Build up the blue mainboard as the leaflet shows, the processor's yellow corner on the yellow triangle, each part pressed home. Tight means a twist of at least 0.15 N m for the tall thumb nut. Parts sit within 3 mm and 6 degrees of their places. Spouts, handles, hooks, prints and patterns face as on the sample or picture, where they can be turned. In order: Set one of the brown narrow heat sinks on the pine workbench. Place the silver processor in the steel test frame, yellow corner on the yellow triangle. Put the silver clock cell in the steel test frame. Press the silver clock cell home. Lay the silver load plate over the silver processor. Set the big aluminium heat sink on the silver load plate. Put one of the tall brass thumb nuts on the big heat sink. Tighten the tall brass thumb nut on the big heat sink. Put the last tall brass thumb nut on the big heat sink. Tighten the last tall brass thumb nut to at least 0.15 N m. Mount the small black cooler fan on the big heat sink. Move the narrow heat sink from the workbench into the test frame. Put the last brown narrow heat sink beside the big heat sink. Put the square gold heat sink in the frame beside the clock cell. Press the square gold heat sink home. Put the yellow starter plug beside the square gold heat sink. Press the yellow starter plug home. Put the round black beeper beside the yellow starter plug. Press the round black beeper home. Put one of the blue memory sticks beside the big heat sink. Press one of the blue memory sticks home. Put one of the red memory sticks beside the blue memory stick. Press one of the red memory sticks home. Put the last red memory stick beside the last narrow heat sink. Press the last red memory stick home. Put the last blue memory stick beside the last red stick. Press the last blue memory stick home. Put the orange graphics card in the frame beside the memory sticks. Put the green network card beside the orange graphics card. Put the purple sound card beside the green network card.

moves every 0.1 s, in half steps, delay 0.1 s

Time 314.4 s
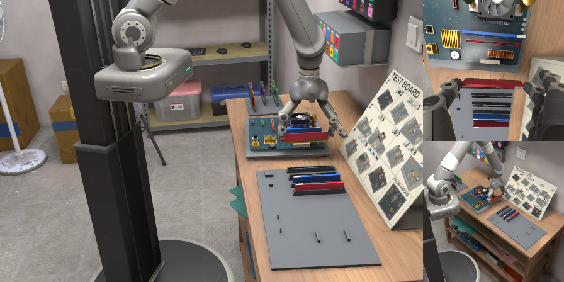C528 R566659560500600499600500496126t500423677i530597675m500573679r470606672e514507567

R501506584502502501500e500506551
R501512573500502500500e503510542
R503520546e510514527
R502526520
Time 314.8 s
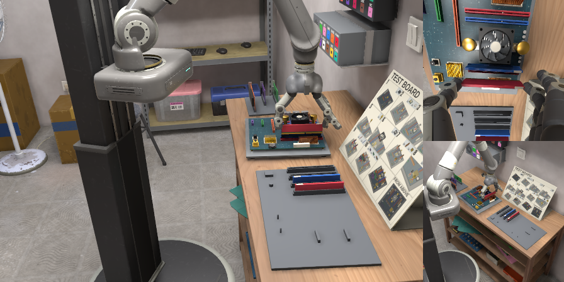C528 R566661578500600499600500494126t500423677i530595676m500572679r470607671e514508578

R500520504
hold
hold
hold
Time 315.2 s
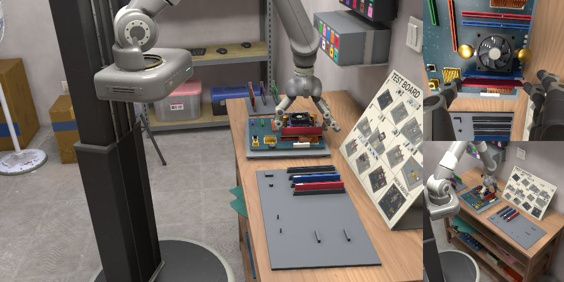C528 R566665579500600500600500494126t500423677i530595676m500572679r470607671e516511580

hold
R501504498501500498500
R498510499499502497500
R498514499
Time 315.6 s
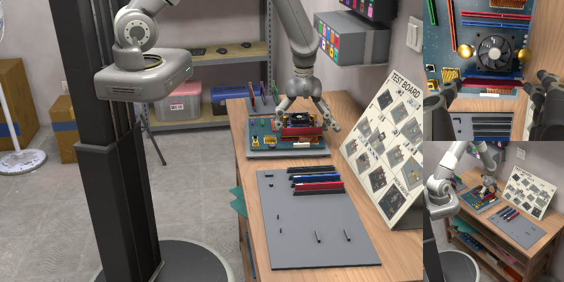C528 R566665579501600500600499494126t500423677i530595676m500572679r470607671e516511580

R500512500
R500506500
hold
R500500500
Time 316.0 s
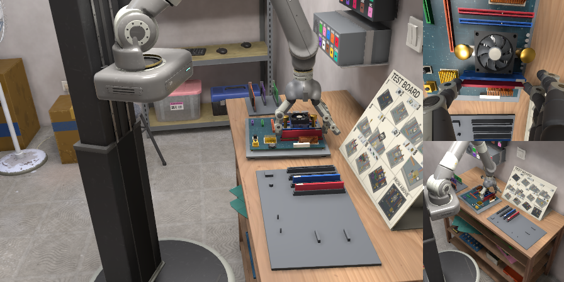C528 R566667579501600499600499493126t500423677i530595676m500572679r470607671e517512580

hold
Rt500521502i500499501m500468501r500501499
Rt500507501i500500501m500489501r500501500
Rt500499500i500500499m500501500
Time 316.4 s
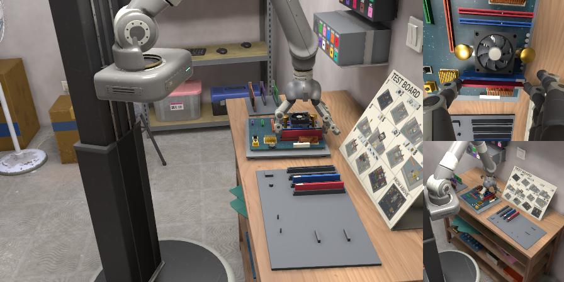C528 R566667579501600499600499493127t500423677i530595676m500573679r470606672e517512580

Rt500498500i500500499m500502500r500501499
Rt500497501m500502501
Rt500496501i500501500m500503501r500499501
Ri500502499m500503500r500500501
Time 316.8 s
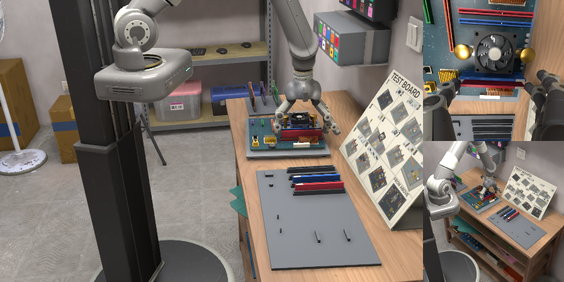C528 R566667579501600499600499493135t500419677i530595675m500577679r470607671e517512580

Rt500499500i500510495m500503500r500507496
Rt500500499i500519490m500503499r500509494
R500496500t500499499i500518490r500514489
R500490500i500517489r500510492
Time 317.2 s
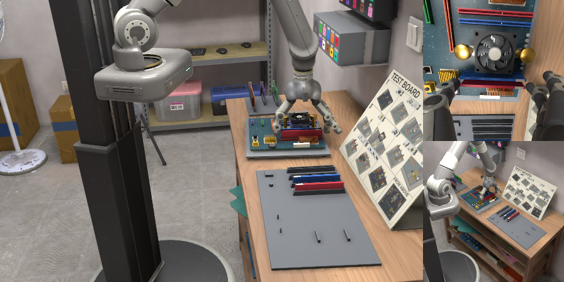C528 R566667579501600499600499493139t500418677i530609669m500580678r470613667e517512580

R500480500i500512491m500501500r500509492
R500476500502500501500
R500484500i500504496r500504497
Ri500502498
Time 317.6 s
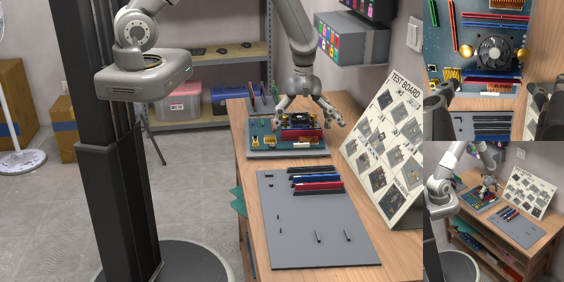C528 R566663579501600500600499493142t500416676i530623659m500581678r470624658e515509579

R500500500r500501499
hold
hold
Rt500504500m500496500
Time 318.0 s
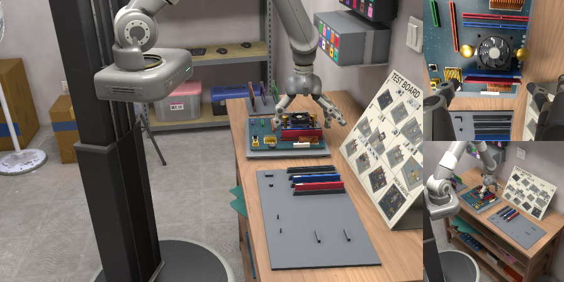C528 R566663579501600500600499493141t500417676i530624657m500581678r470624657e515509579

Rt500512500m500488500
hold
Rt500509500m500489500
Rt500505500m500495500
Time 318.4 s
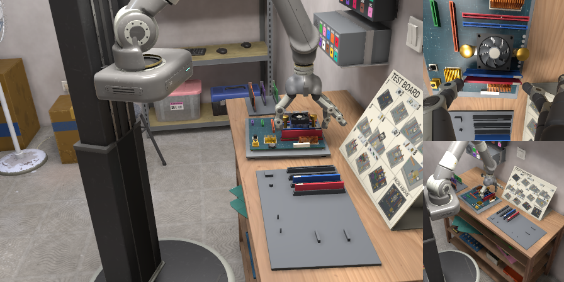C528 R566663579501600500600499493121t500427676i530624657m500571678r470625657e515509579

Rt500504500m500496500
Rt500499501i500499501m500491501r500498502
Rt500498499i500501500m500499500r500501500
Rt500499500m500498500
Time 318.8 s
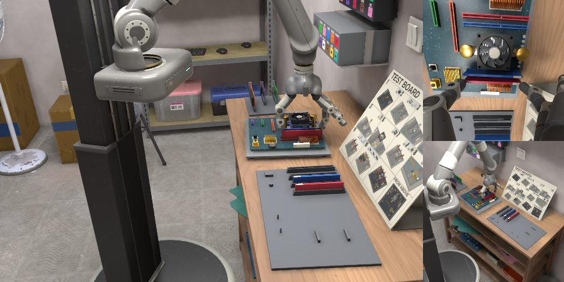C528 R566663579501600500600499493111t500429677i530624657m500563679r470624657e515509579

Rt500512500i500497502m500485500r500496503
Rt500504500i500499500m500502500r500499500
R498502499499500502500t500502499i500502498r500503497
R498506499i500505496m500510499r500503497
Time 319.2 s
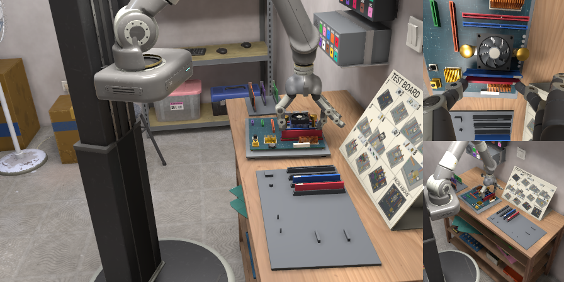C528 R566663579500600500600500493101t500434677i530619662m500558679r470619662e515509579

R500510500
R500514500i500504496r500503497
R500516500r500506495
R498522499i500501499m500502500r500507494
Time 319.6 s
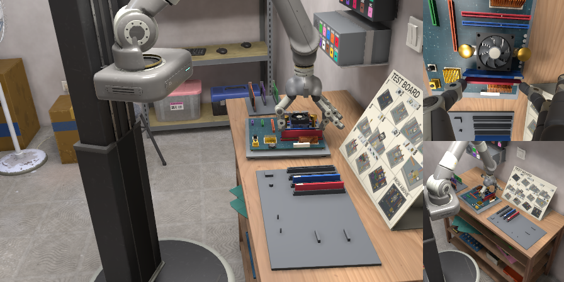C528 R566664579500600500600500493109t500432675i530624657m500564678r470618663e516510580

R498526499r500505496
R498528499501500503500t500501501m500503501r500503497
R498530499
Rm500504502
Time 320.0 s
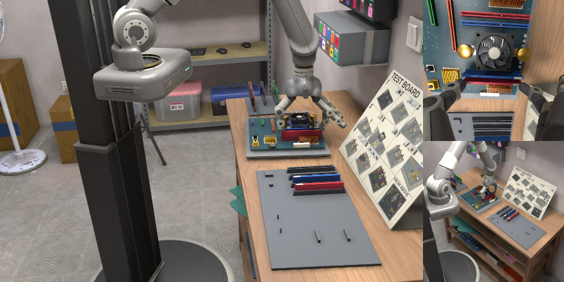C528 R566665579501600500600499493110t500431675i530625657m500564677r470624658e516511580

Rt500502502m500505502
Rt500503502
R498528499t500502502m500507502
R498516499t500492501m500517501
R498502499t500484501m500527500
R500492500t500481500m500530498
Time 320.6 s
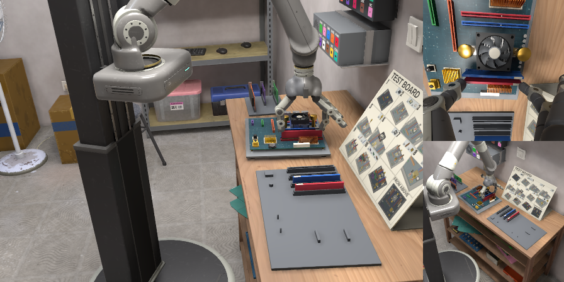C528 R566664579501600500600499493110t500431676i530625657m500564678r470625657e516510579

R500480500t500488499m500512498
R498480499t500497499m500496500
Rm500491501
Rt500501500
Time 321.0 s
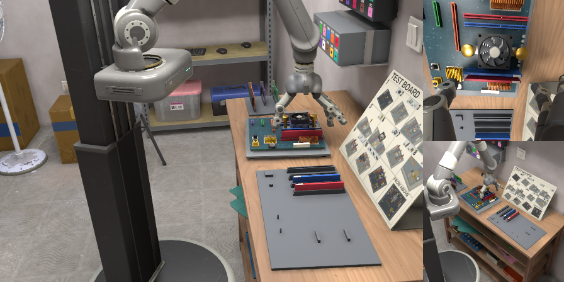C528 R566661579500600500600500493151t500415676i530625657m500589677r470625657e514508579

hold
R499498497
R500498481
R500498458
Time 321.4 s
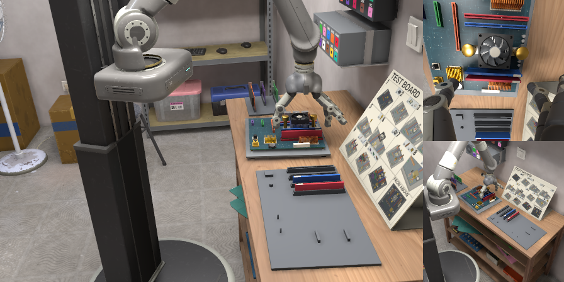C528 R566661579500600500600500493144t500415676i530625657m500582678r470625657e514508579

R499498432500498500500
R498496410
R497494400500498500500
R497494396
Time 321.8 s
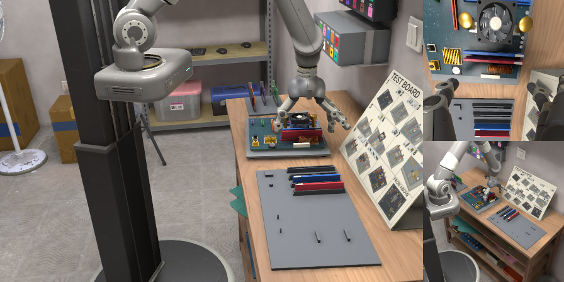C528 R566661565500600500600500494144t500415676i530625657m500582678r470625657e514508571

R499494397500498500500
R499494397
R498496398500498500500
R496496397
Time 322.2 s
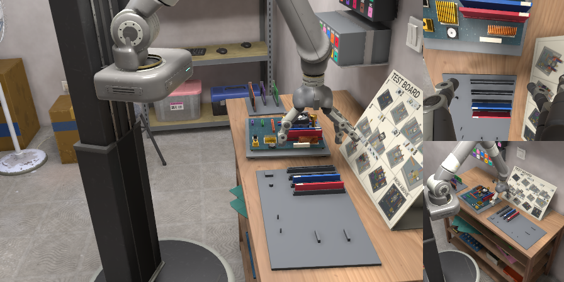C528 R565659541500600500600500496144t500415676i530625657m500582678r470625657e514507556

R498496398498498499500
R497496400
R497500407
R499508420500498500500
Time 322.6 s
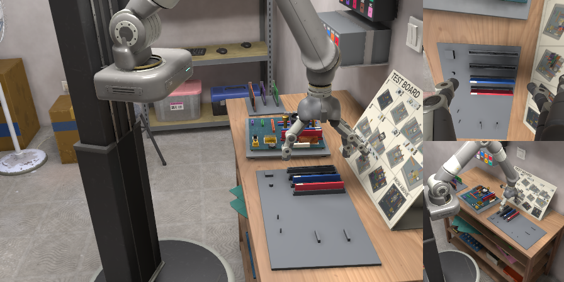C528 R565658519500600500600500497144t500415676i530625657m500582678r470625657e512509543

R499518448
R499524474
R501516494
R500506500
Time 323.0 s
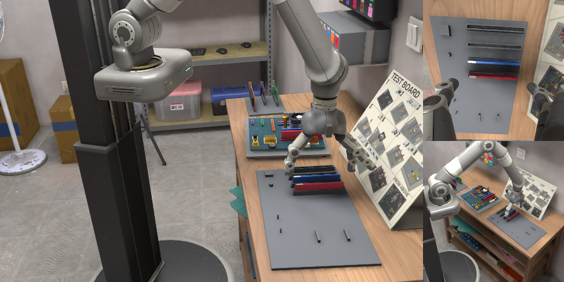C528 R564662506500600500600500498144t500415676i530625657m500582678r470625657e513514535

hold
hold
R499514502
R499528502
